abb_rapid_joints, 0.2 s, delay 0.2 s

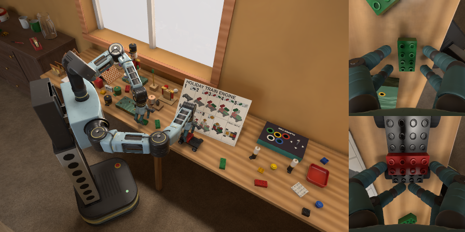R joints 95 39 -99 80 -86 86 10, 550 -218 56, -1 -2 -100, -86 -51 2, 65, tips 19 -38 130, 19 43 131, -19 9 125, -19 -9 125. L joints 112 20 -116 116 -78 65 -53, 362 29 34, 0 0 -100, -77 -63 0, 48, tips 19 32 131, 19 -32 131, -19 -32 131, -19 32 131. Torso joints 563. Base. Camera 65 -981 1163, 32 61 -73, 90 -44 3
T_ROB_R: MoveAbsJ [94.5,39.3,-98.9,80.1,-86.0,85.6,9.8], vmax, fine, tool0;
T_ROB_R: g_MoveTo 64.7;
T_ROB_R: Set_thumb [18.8,-38.2,130.2];
T_ROB_R: Set_index [18.6,42.7,131.1];
T_ROB_R: Set_middle [-18.6,9.3,124.6];
T_ROB_R: Set_ring [-18.6,-9.3,124.6];
T_ROB_L: MoveAbsJ [111.9,19.9,-116.5,115.6,-78.3,65.2,-52.5], vmax, fine, tool0;
T_ROB_L: g_MoveTo 47.8;
T_ROB_L: Set_thumb [18.6,31.9,131.0];
T_ROB_L: Set_index [18.6,-32.1,131.3];
T_ROB_L: Set_middle [-18.6,-32.1,131.3];
T_ROB_L: Set_ring [-18.6,31.7,131.0];
Set_torso [562.5];
Set_base [0.0,0.0,0.0];

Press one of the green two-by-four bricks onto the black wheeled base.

T_ROB_R: MoveAbsJ [100.5,38.9,-95.6,79.0,-82.6,93.5,9.2], vmax, fine, tool0;
T_ROB_R: g_MoveTo 81.3;
T_ROB_R: Set_thumb [18.9,-47.5,131.1];
T_ROB_R: Set_index [18.6,48.6,131.1];
T_ROB_R: Set_middle [-18.6,45.1,130.9];
T_ROB_R: Set_ring [-18.6,-45.1,130.9];
T_ROB_L: MoveAbsJ [110.8,19.4,-117.8,115.6,-80.1,63.7,-51.6], vmax, fine, tool0;
T_ROB_L: Set_thumb [18.6,31.8,130.4];
T_ROB_L: Set_index [18.6,-32.4,131.4];
T_ROB_L: Set_middle [-18.6,-32.4,131.4];
T_ROB_L: Set_ring [-18.6,32.5,131.4];
